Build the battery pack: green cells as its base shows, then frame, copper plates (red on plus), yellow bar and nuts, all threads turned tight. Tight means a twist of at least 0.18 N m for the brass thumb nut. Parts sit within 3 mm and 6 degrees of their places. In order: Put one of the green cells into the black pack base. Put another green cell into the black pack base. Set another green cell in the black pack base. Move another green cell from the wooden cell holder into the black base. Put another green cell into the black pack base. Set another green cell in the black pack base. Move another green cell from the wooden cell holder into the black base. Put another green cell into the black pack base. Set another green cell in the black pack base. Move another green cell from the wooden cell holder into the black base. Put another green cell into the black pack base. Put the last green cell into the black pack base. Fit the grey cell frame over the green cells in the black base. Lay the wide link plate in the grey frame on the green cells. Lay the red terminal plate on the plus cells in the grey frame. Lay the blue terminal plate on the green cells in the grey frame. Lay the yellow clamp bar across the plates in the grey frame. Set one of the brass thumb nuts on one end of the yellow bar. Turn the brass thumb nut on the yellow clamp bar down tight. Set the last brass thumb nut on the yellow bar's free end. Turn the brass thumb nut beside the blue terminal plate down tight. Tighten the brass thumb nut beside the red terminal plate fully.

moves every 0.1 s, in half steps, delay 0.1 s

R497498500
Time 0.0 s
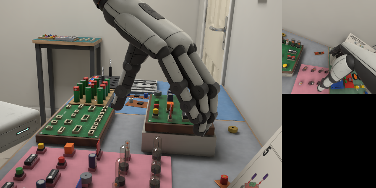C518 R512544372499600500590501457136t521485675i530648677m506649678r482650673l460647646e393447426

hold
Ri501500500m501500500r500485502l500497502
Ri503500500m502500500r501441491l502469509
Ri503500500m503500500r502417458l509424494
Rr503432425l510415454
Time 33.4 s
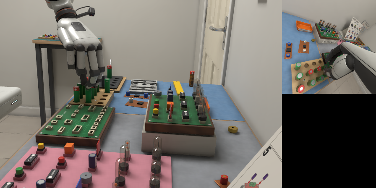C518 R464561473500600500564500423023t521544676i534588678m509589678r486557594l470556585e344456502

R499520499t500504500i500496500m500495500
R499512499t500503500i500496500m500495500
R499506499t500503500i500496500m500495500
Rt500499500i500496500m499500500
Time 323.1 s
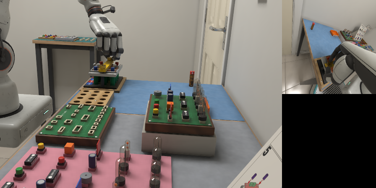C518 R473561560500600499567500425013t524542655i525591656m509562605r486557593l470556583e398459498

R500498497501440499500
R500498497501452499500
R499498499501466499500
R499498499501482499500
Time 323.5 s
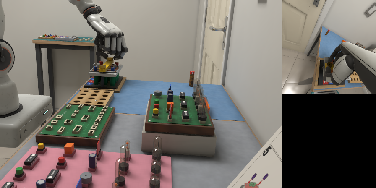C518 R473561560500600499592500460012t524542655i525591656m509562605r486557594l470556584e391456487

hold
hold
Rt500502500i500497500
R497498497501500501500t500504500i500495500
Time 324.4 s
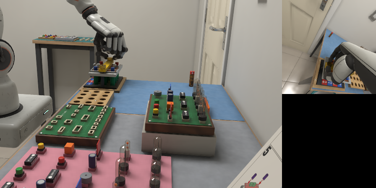C518 R472561560500600500594500467007t524546654i525587656m509562605r486557594l470556584e390456485

R499498499500536500500t502518491i504481490r500500496
R499500499500540500500t503520491i504481490m500500495r500500496l501501496
R497500497500536500500m500500495r500500496l501501496
R499500499500522500500m500500496r500501496
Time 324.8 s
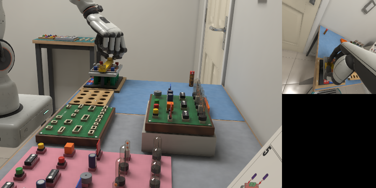C518 R472561560500600500585500448005t522547654i527586656m509561600r486557589l470556580e393457490

Ri502480490m500500496r500501496l500501497
Rm500500496r500501496l500501497
R497500497499502501500t507520490m500500496r499501496l500501497
Rm500501497r499501497l500501497
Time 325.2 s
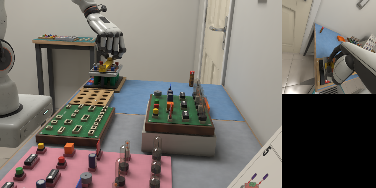C518 R473560560500600500580500441005t521547655i527586657m509561593r486558583l470558575e394457493

hold
R497502497500504500500t508520490m500502498r500502498l500501499
R497502497500514500500
R497502497501526501500
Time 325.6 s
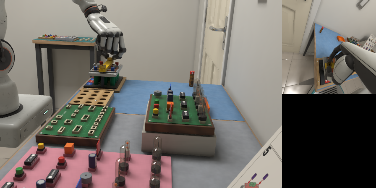C518 R473560560500600500579499439006t520547655i527586657m509563590r486559580l469559573e395457494

R497502497501530501500
R497502497500528500500
Rt512521490r499501499
hold
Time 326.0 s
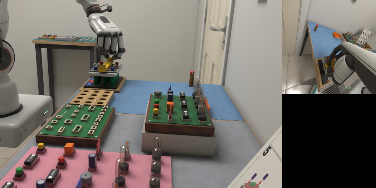C518 R473560561501600500568500427007t518547654i528586657m509564590r486560580l469559572e397458498

R497502494500504503500
hold
hold
R496502496500514500500
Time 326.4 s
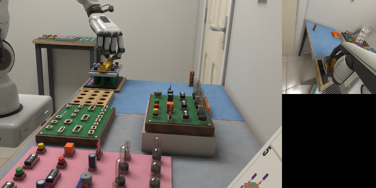C518 R473560561500600500567500426007t518547654i528586657m509564590r485561579l469559572e398459498

R497502497500526500500t513521490
R497502497500528500500
R496504496500524500500
hold
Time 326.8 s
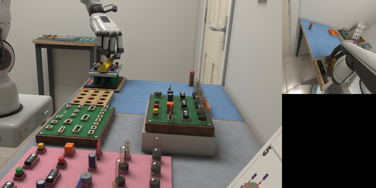C518 R473560561501600500555500417007t520547655i528586658m509564590r485561579l469559572e400460502

Rt512521489
R494502494499504501500
hold
hold
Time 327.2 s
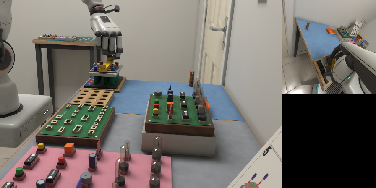C518 R473560561500600500552499415006t527547654i527585657m509564590r485561579l469559572e401460503

R496502496501514501500t505520491
R497502497501524501500
R496502499500526500500
R494502497500522500500
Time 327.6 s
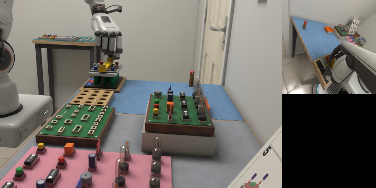C518 R474560561500600500545500411006t527547655i527585657m509564590r485561579l469559572e403461505

R494502497500514500500
R493502496
hold
hold
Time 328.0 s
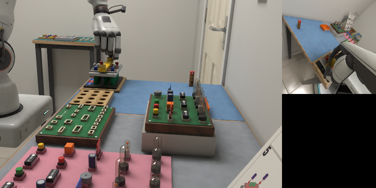C518 R474560561500600500537500407006t525547655i527585657m509564590r485561579l469559572e404462507

R494502497t504510496i500490495
R496500496t499500500i500499500
R491500494t500499500i500501500
R487502493t500498500i500502500
R487502493t500497500i500503500
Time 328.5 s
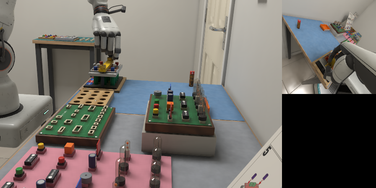C518 R473561561500600500536500407008t525546655i527587657m509564590r485561579l469559572e404462507

Rt500497500i500503500
Rt500495500i499505499m500499506r500500504l501498504
R501498499t500497500i498504499m500498510r500498505l500498504
Rt499499500m500498510r500497510l501497508
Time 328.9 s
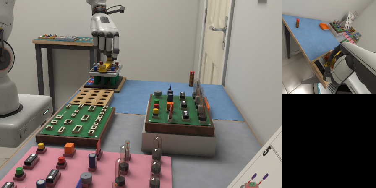C518 R472561560500600500536500407015t525541655i526592657m509562595r486560583l469558575e404462506

Ri498500500m500500508l500499505
R499494499t499499500i499502500m500500506r500500505l501500504
R500472497t499493500i498507500r500500503l501500502
R506446497t498488506i498512506r500500503l501500502
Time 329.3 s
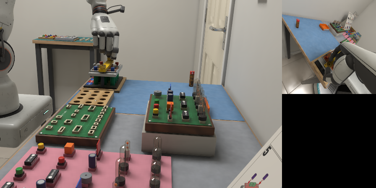C518 R472560560500600500536500407016t524540655i524593657m509561604r486558590l469556581e404462506

R530428495t496487510i497512510l500500502
R554424494t497492509i498508509r500500502l500500502
R575432492t497498504
R588442490t498500501l501499501
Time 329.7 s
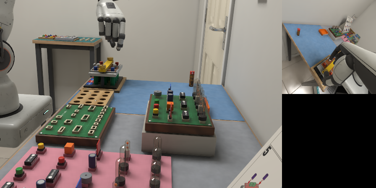C518 R480545560500600500536500407037t520526665i521607667m509561605r486558593l469556584e404461505

R590448490
R588450490t502499501
R571460491
R549472492
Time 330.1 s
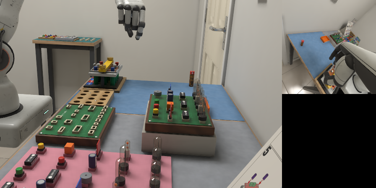C518 R499533558499600500536500407037t520527666i521607667m509561605r486557594l470555584e413465509

R527482495
R510492498
R501496499
hold
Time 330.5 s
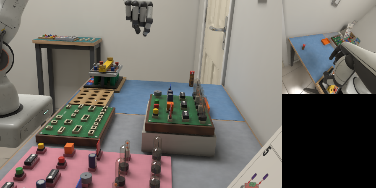C518 R505531557500600500536500407037t521526666i521607667m509561605r486557594l470555584e417468511

hold
R499498499
hold
hold
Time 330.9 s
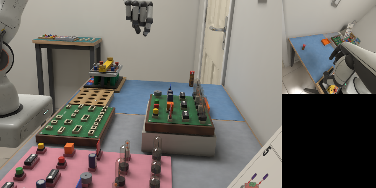C518 R505531557500600500536500407037t521526666i521607667m509561605r486557594l470555584e417468511

hold
hold
hold
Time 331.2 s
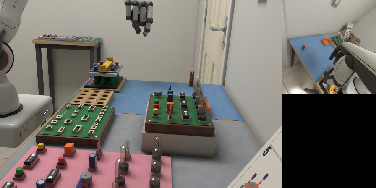C518 R505531557500600500536500407037t521526666i521607667m509561605r486557594l470555584e417468511

R497498497
hold
hold
hold
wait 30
done
